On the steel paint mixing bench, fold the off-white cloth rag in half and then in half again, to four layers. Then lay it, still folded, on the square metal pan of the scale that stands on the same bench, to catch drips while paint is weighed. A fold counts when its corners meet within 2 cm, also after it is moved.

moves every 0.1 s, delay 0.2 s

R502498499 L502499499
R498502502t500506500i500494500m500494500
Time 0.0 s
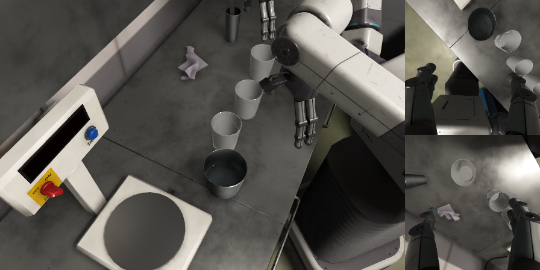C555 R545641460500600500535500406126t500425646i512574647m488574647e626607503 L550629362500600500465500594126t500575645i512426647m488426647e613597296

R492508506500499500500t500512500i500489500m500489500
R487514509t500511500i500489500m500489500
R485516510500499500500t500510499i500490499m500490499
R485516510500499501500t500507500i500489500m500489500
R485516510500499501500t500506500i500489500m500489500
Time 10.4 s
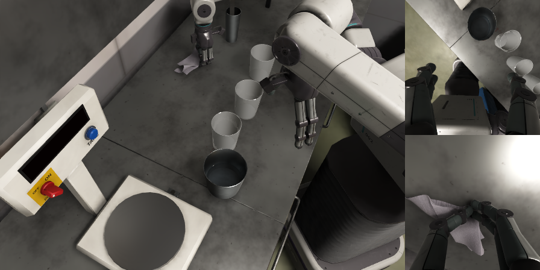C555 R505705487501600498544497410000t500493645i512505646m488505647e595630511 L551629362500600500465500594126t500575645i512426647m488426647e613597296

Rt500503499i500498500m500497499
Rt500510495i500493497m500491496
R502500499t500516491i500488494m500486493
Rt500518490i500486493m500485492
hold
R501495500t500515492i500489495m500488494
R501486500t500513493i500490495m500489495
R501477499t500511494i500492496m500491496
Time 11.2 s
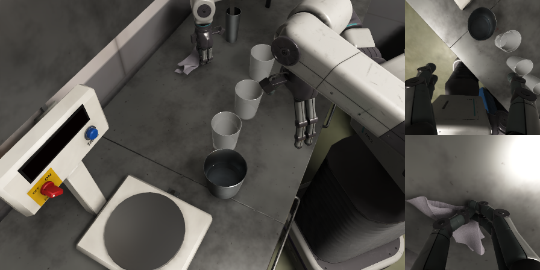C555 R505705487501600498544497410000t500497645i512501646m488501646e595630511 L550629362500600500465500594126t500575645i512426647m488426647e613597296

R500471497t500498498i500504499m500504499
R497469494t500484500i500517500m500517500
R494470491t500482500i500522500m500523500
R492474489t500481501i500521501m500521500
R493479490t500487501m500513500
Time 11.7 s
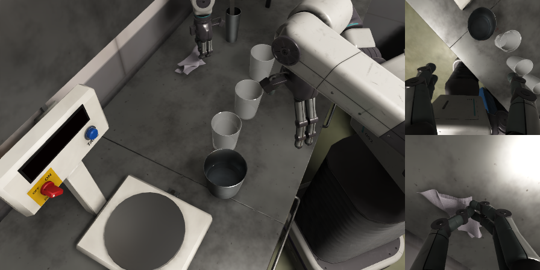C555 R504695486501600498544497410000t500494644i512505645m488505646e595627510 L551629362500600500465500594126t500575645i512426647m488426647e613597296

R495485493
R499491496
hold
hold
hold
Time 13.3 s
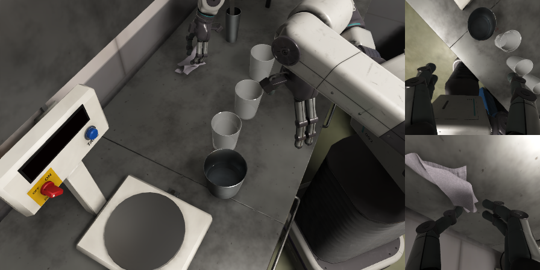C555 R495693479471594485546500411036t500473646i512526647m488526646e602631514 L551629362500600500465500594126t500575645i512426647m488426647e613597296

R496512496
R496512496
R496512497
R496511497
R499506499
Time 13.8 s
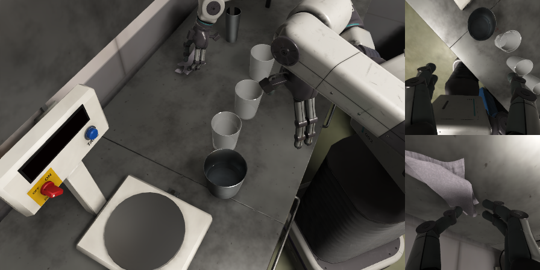C555 R492700478467593483546500411036t500473646i512526647m488526646e602634515 L550629362500600500465500594126t500575645i512426647m488426647e613597296

R501501499
hold
hold
R501498500
hold
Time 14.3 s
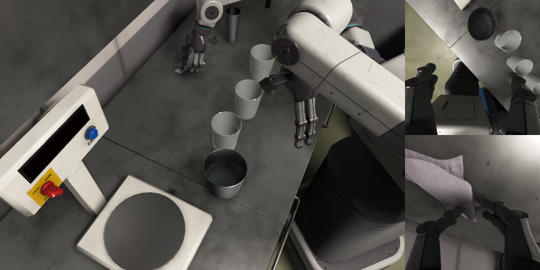C555 R491703477467593483546500411036t500473646i512526647m488526646e600635515 L550629362500600500465500594126t500575645i512426647m488426647e613597296

hold
Rt500503500i500498500m500498500
Rt500503499
Rt500502500
Rt500503500i500498500
Rt500506499i500496499m500496499
Rt500503500i500497500m500497500
Rt500502500
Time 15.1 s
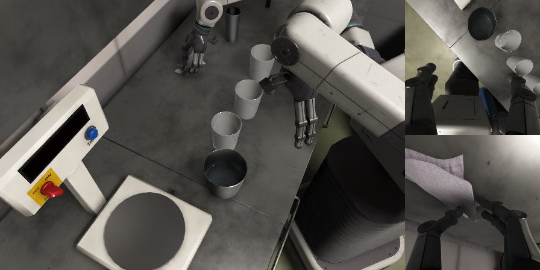C555 R490703477467593483546500411030t500476645i512523646m488524646e600636515 L550629362500600500465500594126t500575645i512426647m488426647e613597296

Rt500499501m500500501
Rt500502500i500499500m500499500
Rt500505498i500496499m500497499
Rt500501500i500500501m500499500
Rt500502500i500498500m500498500
Rt500499501m500500501
Rt500501500
Rt500504499i500496499m500497499
Rt500502500i500496500m500495500
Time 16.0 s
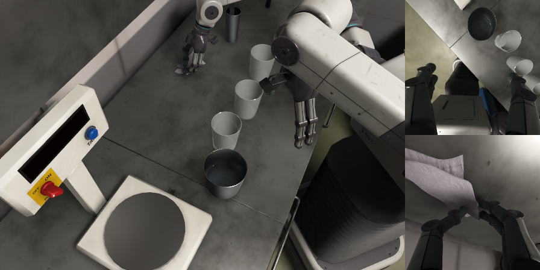C555 R490703477467593483546500411021t500481645i512519646m488520647e600636515 L550629362500600500465500594126t500575645i512426647m488426647e613597296

Ri500499500m500498500
Rt500504499i500497499m500496499
Rt500508497i500494498m500494498
hold
hold
Rt500503499m500497499
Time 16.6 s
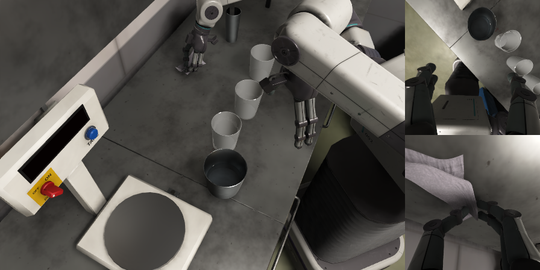C555 R490703477467593483546500411010t500487644i512514645m488515646e600636515 L550629362500600500465500594126t500575645i512426647m488426647e613597296

Ri500498500
hold
hold
Rt500503500m500498500
hold
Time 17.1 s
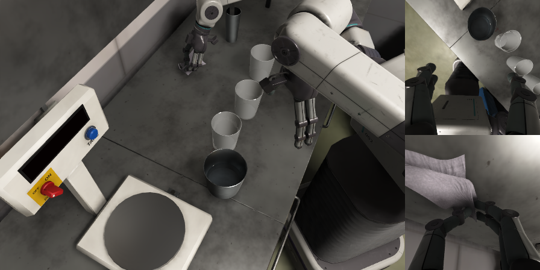C555 R490703477467593483546500411004t500490643i512511645m488511645e600636515 L550629362500600500465500594126t500575645i512426647m488426647e613597296

Ri500497499
Rt500504499m500496499
Ri500496499
hold
Rt500504498
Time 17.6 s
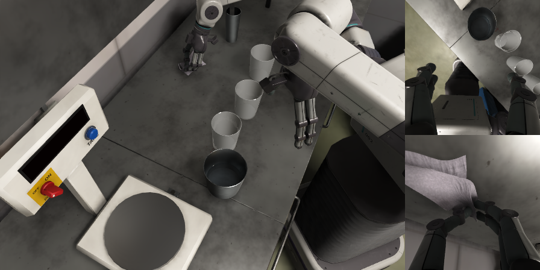C555 R490703477467593483546500411003t500491644i512510645m488511645e600636515 L550629362500600500465500594126t500575645i512426647m488426647e613597296

Rm500496499
R503493500499500501500t500505498i500496499
R504485500498499504500
R505476500497498506500
R506471500497497507500
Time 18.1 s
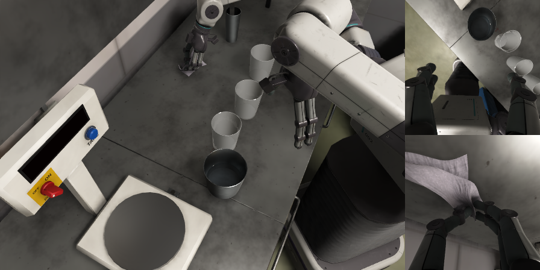C555 R491701477466592482546499411001t500491644i512509645m488510645e600635515 L550629362500600500465500594126t500575645i512426647m488426647e613597296

R507469500497496507500
R508470501496496506500
R510469502495493506500
R513466504495490506500
R515464505495487506500
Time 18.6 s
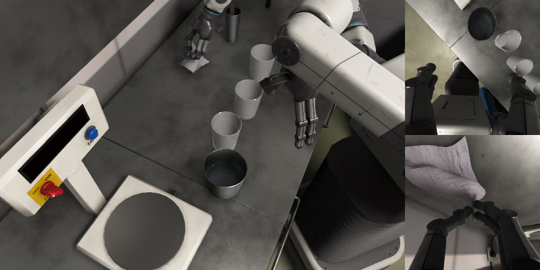C555 R493687478457587474552499414001t500491644i512509645m488510645e609631516 L550629362500600500465500594126t500575645i512426647m488426647e613597296

R517462506495486506500e513512505
R517461506494486506500
R517460506494486506500
R516462506495486506500
R515466504495487505500
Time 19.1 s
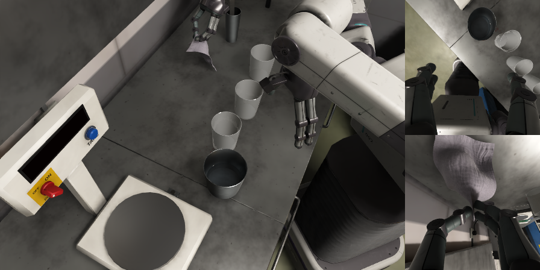C555 R501669480457578455570498429001t500491644i512509645m488510645e619635518 L550629362500600500465500594126t500575645i512426647m488426647e613597296

R513470504496489505500
R510477503497492503500
R507486501498495502500m500496499
R504493500
hold
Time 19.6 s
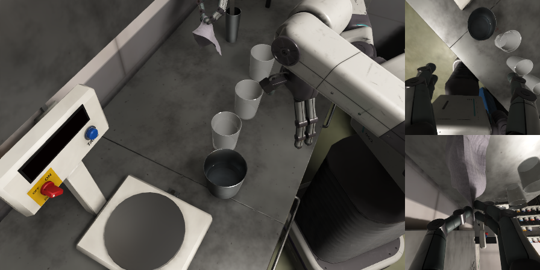C555 R507654483460571442582500443001t500491644i512509645m488510645e622638519 L550629362500600500465500594126t500575645i512426647m488426647e613597296

Ri500496499
Rt500505498
hold
hold
hold
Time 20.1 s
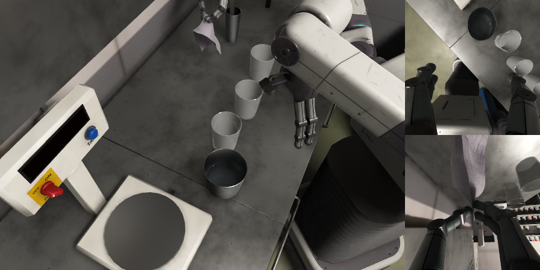C555 R507653483461571441583500444001t500491644i512509645m488509645e622638519 L550629362500600500465500594126t500575645i512426647m488426647e613597296

hold
hold
hold
hold
hold
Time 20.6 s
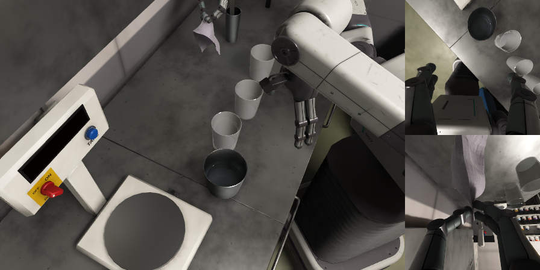C555 R507654483461571441583500444001t500491644i512509645m488509645e622638519 L550629362500600500465500594126t500575645i512426647m488426647e613597296

hold
hold
hold
hold
hold
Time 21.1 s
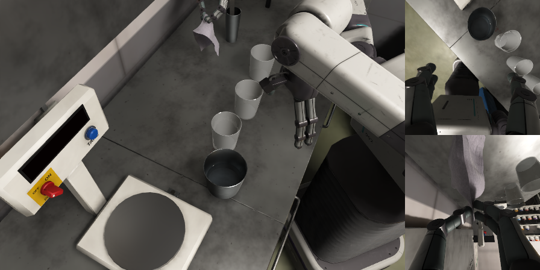C555 R507654483461571441583500444001t500491644i512509645m488509645e622638519 L550629362500600500465500594126t500575645i512426647m488426647e613597296

hold
hold
hold
hold
hold
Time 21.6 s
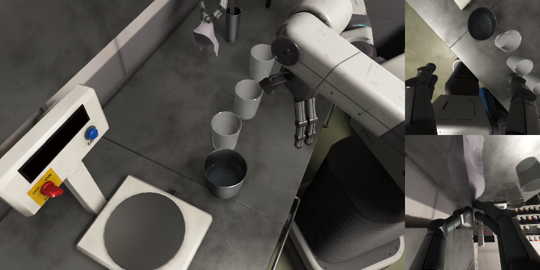C555 R507654483461571441583500444001t500491644i512509645m488509645e622638519 L550629362500600500465500594126t500575645i512426647m488426647e613597296

hold
hold
hold
hold
hold
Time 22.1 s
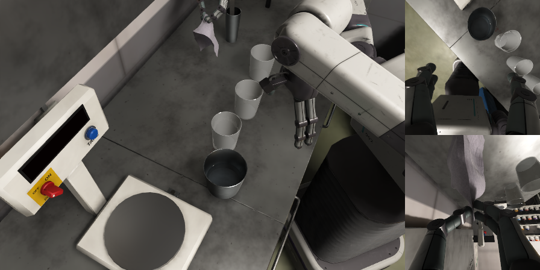C555 R507654483461571441583500444001t500491644i512509645m488509645e622638519 L550629362500600500465500594126t500575645i512426647m488426647e613597296

hold
hold
hold
hold
hold
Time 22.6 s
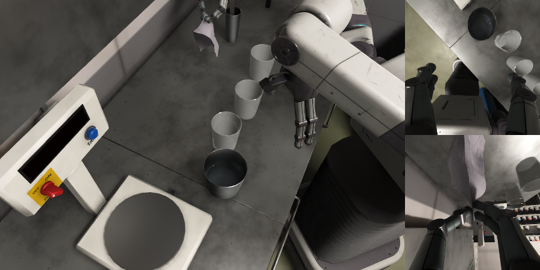C555 R507654483461571441583500444001t500491644i512509645m488509645e622638519 L550629362500600500465500594126t500575645i512426647m488426647e613597296

hold
hold
hold
hold
hold
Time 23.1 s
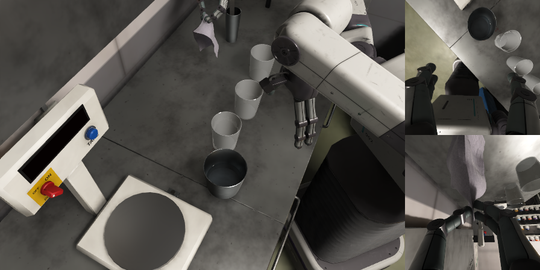C555 R507654483461571441583500444001t500491644i512509645m488509645e622638519 L550629362500600500465500594126t500575645i512426647m488426647e613597296

hold
hold
hold
R499499488500502501500
R496500476499506501500
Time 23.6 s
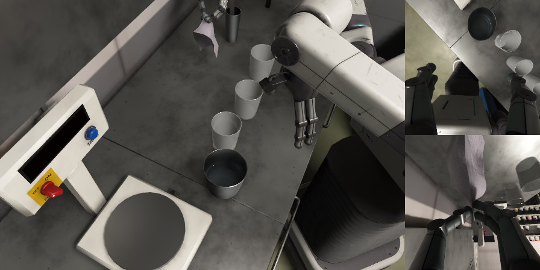C555 R507654483461571441583500444001t500491644i512509645m488509645e622638519 L550629362500600500465500594126t500575645i512426647m488426647e613597296

R492500463499510501500
R490500455499512501500
R489501449499513502500e491493498
R489502449499513502500e487491497
R489501448499514502500e483486495
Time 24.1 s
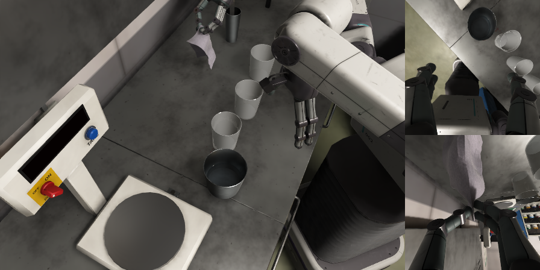C555 R503655467452570447574500433001t500491644i512509645m488509645e622636518 L550629362500600500465500594126t500575645i512426647m488426647e613597296

R488501447499514502500t500506498e479480492
R488501448498514502500
R488502448498514502500
R488501448498514502500
R489501449498514502500m500496499
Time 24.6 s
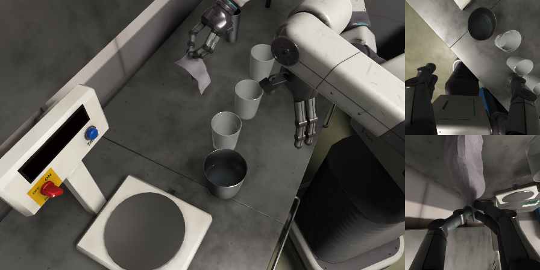C555 R495656438437567461553501415001t500491644i512509646m488509646e611623512 L550629362500600500465500594126t500575645i512426647m488426647e613597296

R489504454498514501500
R491509464496514501500i500496499e478455455
R493516487494512499500m500495498e481487482
R496520510491510498500e489510506
R498521521490509497500t500507497i500495498
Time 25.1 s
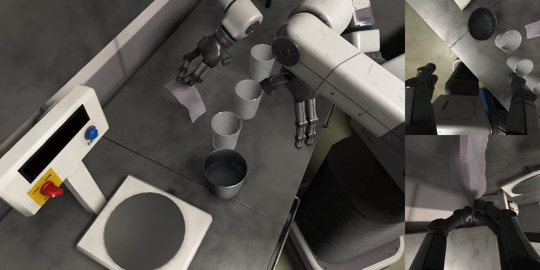C555 R490660418428564473533498406001t500491644i512509646m488509646e603601495 L550629361500600500465500594126t500575645i512426647m488426647e613597296

R500518521490508497500
R500514518490509496500
R500513516489511496500
R499513516488512496500
R499515518487512495500
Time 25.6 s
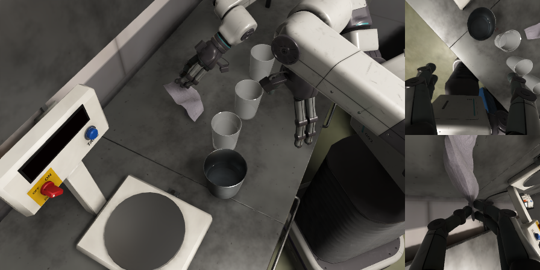C555 R488670427428564473517479404000t500491644i512509646m488509646e602605499 L550629362500600500465500594126t500575645i512426647m488426647e613597296

R499515519487512495500
R500514518487511496500e499503502
R500513518487511496500e499502501
R500513518488512495500e498505504
R499514519488512495500e497508506
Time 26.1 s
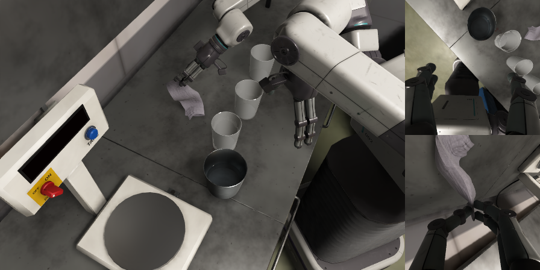C555 R487680438428564473492454412000t500491644i512509646m488509646e604607501 L550629362500600500465500594126t500575645i512426647m488426647e613597296

R499514519487512495500
R499513520487512495500
R499512520488512495500
R500513520488512495500
R500512519487511496500
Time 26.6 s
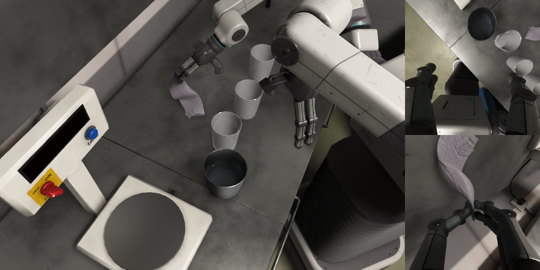C555 R486687447429565474472439426000t500491644i512509646m488509646e604611503 L550629362500600500465500594126t500575645i512426647m488426647e613597296

R499512520487511495500
R499512521487512495500
R499510519489511496500e498507504
R499509519491509496500e498508504
R499508520492508496500e499513507
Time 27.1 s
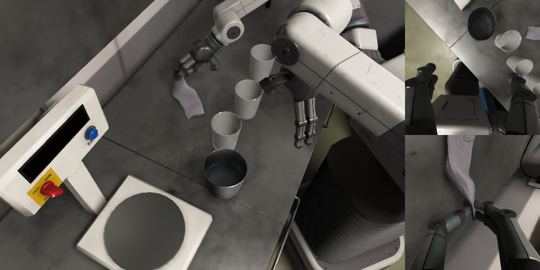C555 R485694457429565474453428449000t500491644i512509646m488509646e605617508 L550629362500600500465500594126t500575645i512426647m488426647e613597296

R499508521492508496500
R499508523492508497500
R499508522493508497500
R499506520494507497500
R500503515495505498500
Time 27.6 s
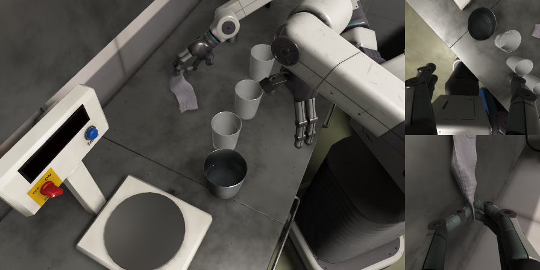C555 R483700469430566474441426468000t500491644i512509646m488509646e607623512 L550629362500600500465500594126t500575645i512426647m488426647e613597296

R501501508497503499500
hold
hold
hold
R505497502501502500500
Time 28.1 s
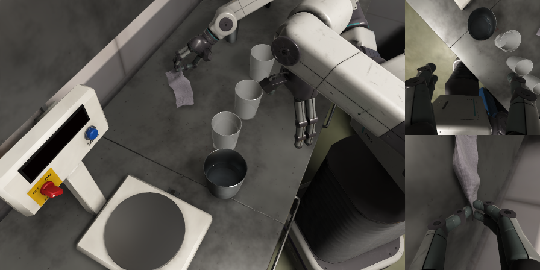C555 R483702474430567474437426477000t500491644i512509646m488509646e608627514 L550629362500600500465500594126t500575645i512426647m488426647e613597296

R509497505502504500500
R512496506503506501500
R513496505503507501500
R513496506503507501500
R512496506503506501500
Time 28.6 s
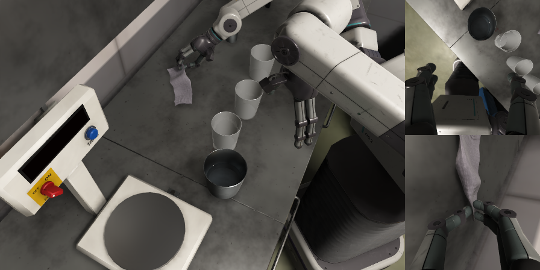C555 R486701476428567481436426479000t500491644i512509646m488509646e610621511 L550629362500600500465500594126t500575645i512426647m488426647e613597296

R511497506502506501500
R510497505502505500500
hold
R503497500501501500500
hold
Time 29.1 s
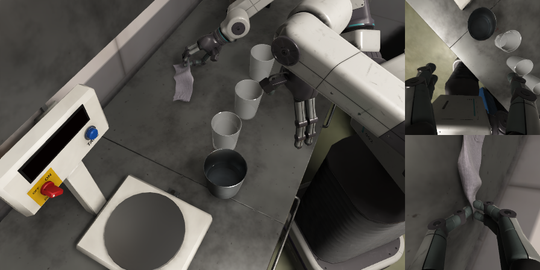C555 R491700480426567491435426482000t500491644i512509646m488509646e610607502 L550629362500600500465500594126t500575645i512426647m488426647e613597296

hold
hold
R502502499
R502506498i500496498
R501505498t500502499i500500499m500500499
R501501499t500493500i500507500m500507500
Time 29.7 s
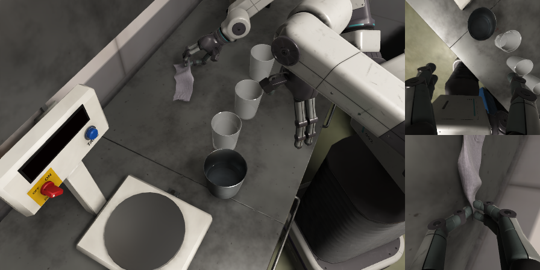C555 R491701480426567492435426482000t500491644i512509646m488509646e610606501 L550629362500600500465500594126t500575645i512426647m488426647e613597296

Rt500487501i500511501m500511501
Rt500487501i500511501m500511501
Rm500507501
hold
hold
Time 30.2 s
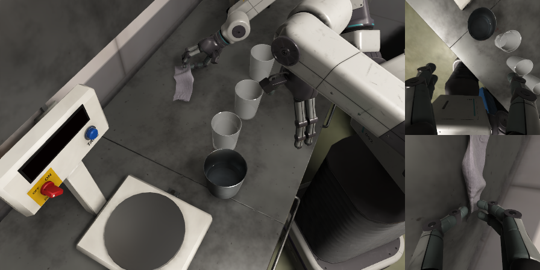C555 R491703479426567492435426482019t500481645i512518646m488518646e608606501 L550629362500600500465500594126t500575645i512426647m488426647e613597296

Rt500498501
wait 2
Rt500497501
R502498500
R508498500
R514497500t500494501i500503500m500503500
R516495500501499499500t500488501i500507500m500507500
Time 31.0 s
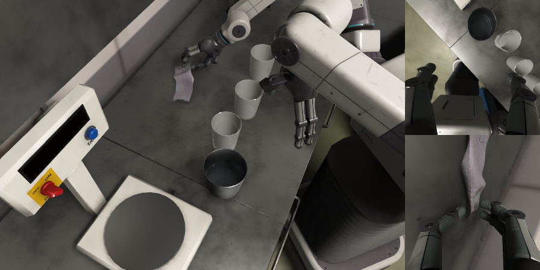C555 R491702479426567492435426482025t500479645i512521646m488521646e609606501 L550629362500600500465500594126t500575645i512426647m488426647e613597296

R513492500502498497500t500487501m500507500
R509488499504496494500t500488500e504490492
R507485497506493491500e499484486
R505482496508492489500t500500499e495482483
R503480495509491488500t500505500
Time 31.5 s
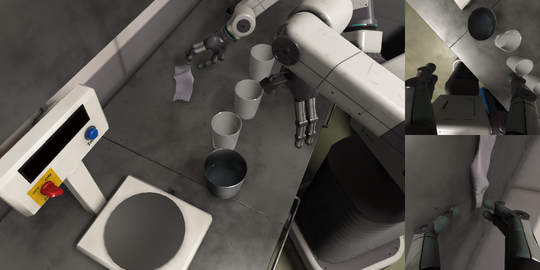C555 R497699479431572492431431477044t500466646i512527646m488527647e614604500 L550629362500600500465500594126t500575645i512426647m488426647e613597296

R501483494509490489500
R500487493507488490500t500504500
R499491494506486491500
R498493495505485493500
R498495494505485494500e488513510
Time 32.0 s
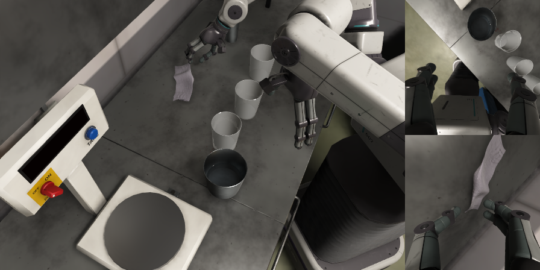C555 R498692476447585492426450454041t500470646i512528646m488528647e612597493 L550629362500600500465500594126t500575645i512426647m488426647e613597296

R498495494506485493500e486515512
R497495494506485493500
R497495494506485493500
R497497493505485493500
R496497493505485493500
